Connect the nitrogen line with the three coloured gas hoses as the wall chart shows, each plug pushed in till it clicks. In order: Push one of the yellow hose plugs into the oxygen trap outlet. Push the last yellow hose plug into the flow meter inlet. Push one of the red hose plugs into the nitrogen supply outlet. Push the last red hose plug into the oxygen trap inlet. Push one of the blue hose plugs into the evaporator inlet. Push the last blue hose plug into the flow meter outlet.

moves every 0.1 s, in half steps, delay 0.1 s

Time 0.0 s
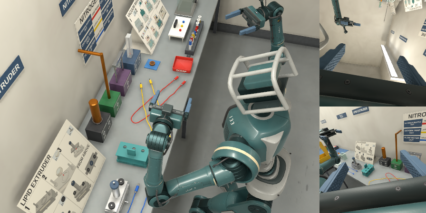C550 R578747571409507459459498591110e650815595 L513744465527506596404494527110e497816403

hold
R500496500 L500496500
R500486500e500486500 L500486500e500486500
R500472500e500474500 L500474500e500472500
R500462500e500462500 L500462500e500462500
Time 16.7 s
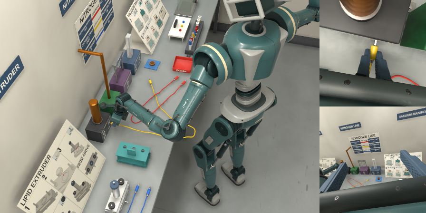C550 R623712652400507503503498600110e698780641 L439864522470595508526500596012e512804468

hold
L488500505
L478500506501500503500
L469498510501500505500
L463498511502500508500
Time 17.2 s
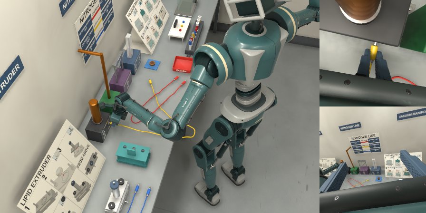C550 R624712652400507503503498600110e698780641 L438864522470595508526500596012e511804469

L463498511
L461498512504500509500
hold
L464498509504502509500
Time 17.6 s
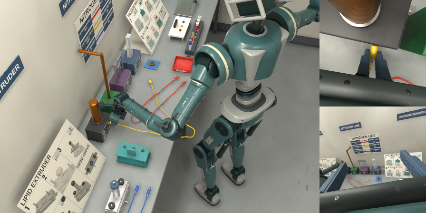C550 R624712652400507503503498600110e698780641 L437864522470595508526500597012e510804470

L478498506
L488498505503500506500
L496498502502500504500
L502498501501500503500
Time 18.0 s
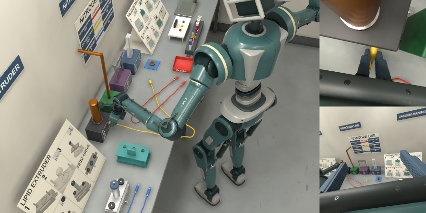C550 R623712652400507503503498600110e698780641 L437864522470595508527500596012e510804470

L504498500
hold
hold
L504498500500500500514
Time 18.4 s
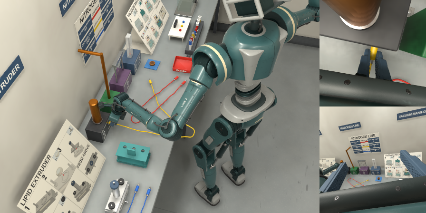C550 R623712652400507503503498600110e698780641 L437864522469595508526500596012e511804469

hold
hold
hold
L505494499500504500522
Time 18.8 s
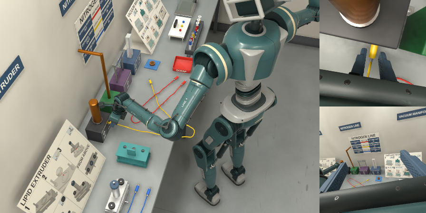C550 R623712652400507503503498600110e698780641 L437864522469595508526500596026e511804469

L518480497500510500500
L535464495502516501500
L554452499502524501500
L562452518500530500500
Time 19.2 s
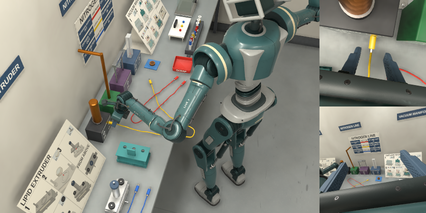C550 R623712652400507503503498600110e698780641 L445856522470595513538500592048e516801464

L562462548500532500500
L556476575500528500500
L550490589500526500500
L545496593500524500500e451490525
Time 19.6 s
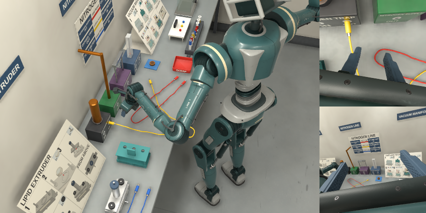C550 R623712652400507503503498600110e698780641 L457851537473595519558500582048e514800464

L545498593500522500500e445490530
L545498593501522498500
L545498593503524499500
L543498592502524501500
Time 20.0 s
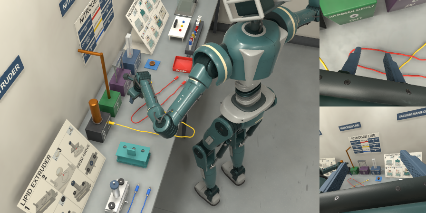C550 R623712652400507503503498600110e698780641 L467850557477594523571500570048e502799472

L545496593502524501500
L544496595503524499500
L545498593501524498500
L543504592500524500500
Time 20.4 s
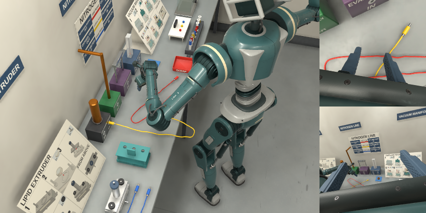C550 R623712652400507503503498600110e698780641 L477850578481594527583500556048e497808489

L540512593502526501500
L536526586503528499500
L523542571502530501500
L510548550502526501500
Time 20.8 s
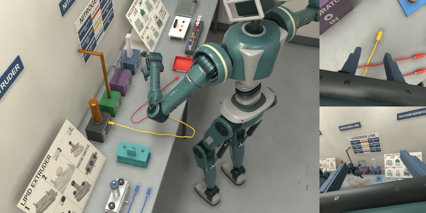C550 R623712652400507503503498600110e698780641 L484856597487594531593501537048e497816505

L503542527500518500500
L498528511501510498500
hold
hold
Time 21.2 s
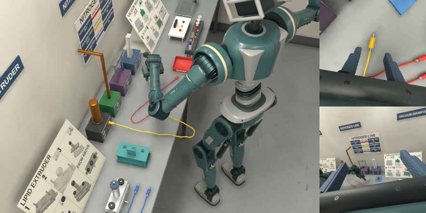C550 R623712652400507503503498600110e698780641 L485862600491594532596500529048e498818508

hold
L500500500
L500504500500500500476
L497520505
L494538510
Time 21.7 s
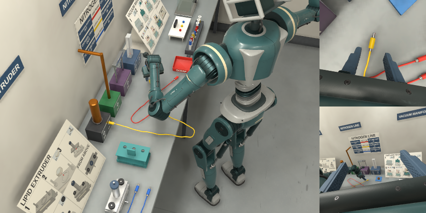C550 R623712652400507503503498600110e698780641 L484863600491594533596500529038e498818508

L492544514
L493542512499500502500
L496536511
L497528510
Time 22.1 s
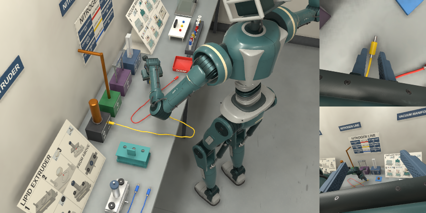C550 R623712652400507503503498600110e698780641 L483873603490594532596500529024e500821512

L499516506
hold
hold
L500500500500500500496
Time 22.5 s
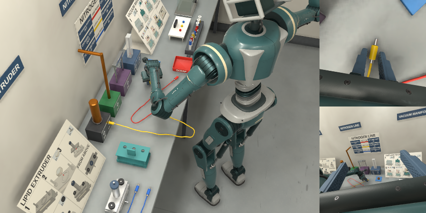C550 R623712652400507503503498600110e698780641 L483875604490594532596500529024e501821512

hold
L500500500500500500480
hold
hold
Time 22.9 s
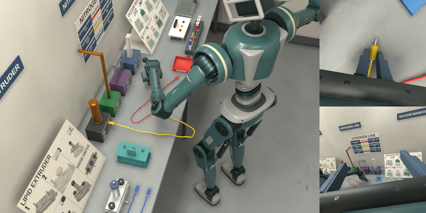C550 R623712652400507503503498600110e698780641 L483875604490594532596501529013e501821512

hold
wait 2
L500482500500496500500
L500460500500494500500
L500434500500490500500
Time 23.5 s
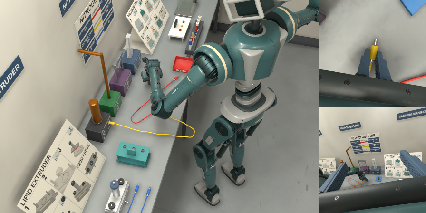C550 R623712652400507503503498600110e698780641 L483872604489594532595501531012e500821512

L499416502501486498500
L500408507500480500500
L502412513500474500500
L503434523500468500500
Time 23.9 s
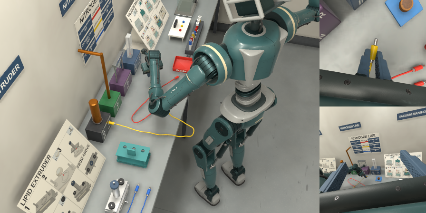C550 R623712652400507503503498600110e698780641 L483854605485594531590500543012e497819516

L506460529500466500500
L509484533500466500500
L508498535500466500500
L507502536500464500500
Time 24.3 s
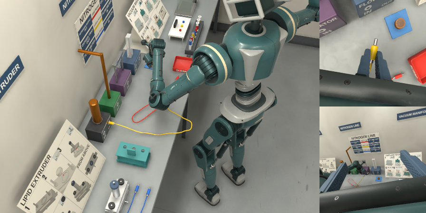C550 R623712652400507503503498600110e698780641 L484846612478594526576500565012e499821528

L508504537500464500500
L508508535500466500500
L504510533500466500500
L495520532500466500500
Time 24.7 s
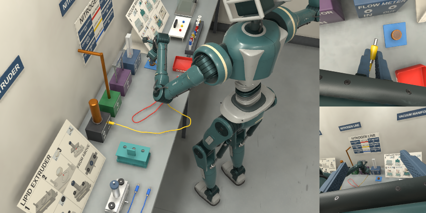C550 R623712652400507503503498600110e698780641 L485848619471594519556500583012e504822540

L484534532500466500500
L469548526501468498500
L460554521503474499500
L464546514502482501500
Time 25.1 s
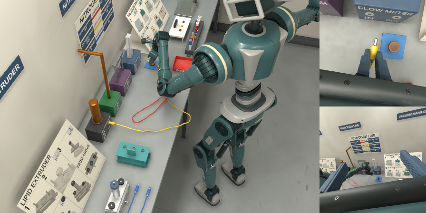C550 R623712652400507503503498600110e698780641 L481856626468594511533500594012e508822548

L475532506500490500500
L487516502500494500500
hold
hold
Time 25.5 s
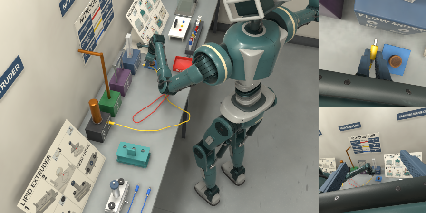C550 R623712652400507503503498600110e698780641 L476862627467594509526500597012e509822549

L500500500
L498500499
L487502495
L476502490500502500500
L473502491
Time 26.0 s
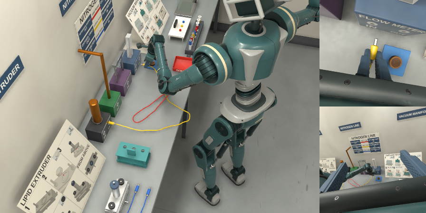C550 R623712652400507503503498600110e698780641 L474862626467594509526500596012e508822549

L476502493
L485502498
L488504500
L490506501
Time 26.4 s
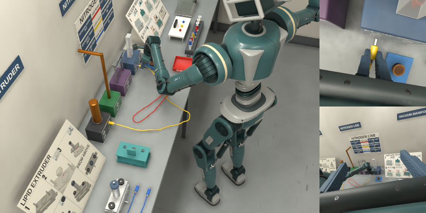C550 R623712652400507503503498600110e698780641 L470863625467594509527500596012e506821548

L492506502
L491504504
L491502504
L494500503
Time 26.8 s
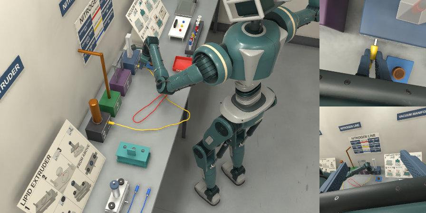C550 R623712652400507503503498600110e698780641 L467864626468594509527500596012e506820549

hold
hold
L488500505
L478500506501500503500
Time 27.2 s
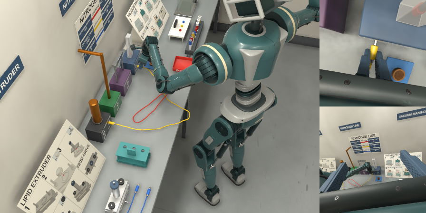C550 R623712652400507503503498600110e698780641 L467864626468594509527500596012e506820549

L472500509501500505500
L466498510503500506500
L464498509505500507500
L469498510505498507500
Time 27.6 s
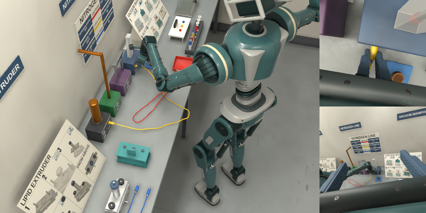C550 R624712651400507503503498600110e698780641 L465864626468594508527501596012e505819551

L467498509504500509500
L470498508505504507500
L478498506503502506500
L486498504502500504500
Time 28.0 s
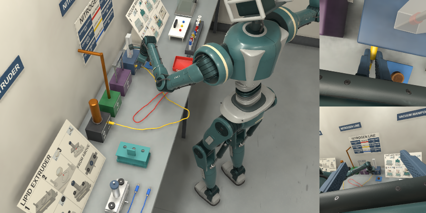C550 R624712651400507503503498600110e698780641 L465864626467594508527501596012e505819551

L495498501
L501498498502500501500
L503498499
hold
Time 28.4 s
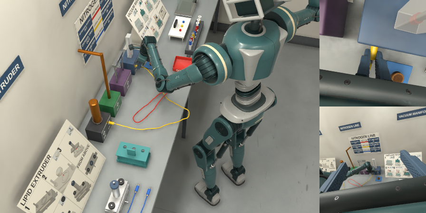C550 R623712652400507503503498600110e698780641 L465864626467594509526500596012e505819550

hold
L503498499500500500514
hold
hold
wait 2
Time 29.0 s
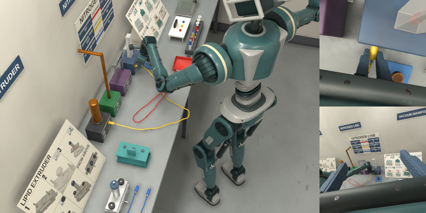C550 R623712652400507503503498600110e698780641 L465864626467594509527500596024e505819550

L501502498
L505496499500504500522
L515486497500510500500
L527472493500520500500
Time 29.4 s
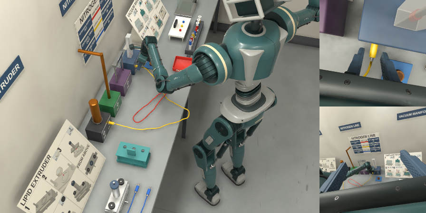C550 R623712652400507503503498600110e698780641 L467863626468594510530500595044e505820549

L538458490500528500500
L546456490498532499500e487502471
L547460488498536499500
L544470489500536500500
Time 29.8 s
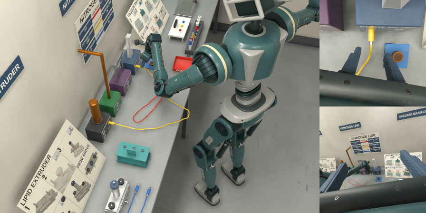C550 R623712652400507503503498600110e698780641 L477852623472594519555500583048e503821542

L539482488500536500500
L538492487498536499500
L537496489498536499500
L535500488500536500500
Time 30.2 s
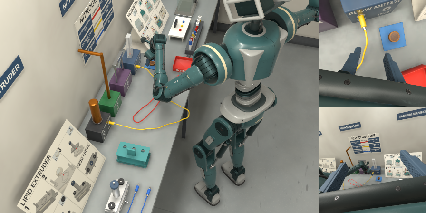C550 R623712652400507503503498600110e698780641 L485851621477594524574501568048e502821536

L533498487500536500500
L534498485498536499500
L536498486498536499500
L535500488500536500500
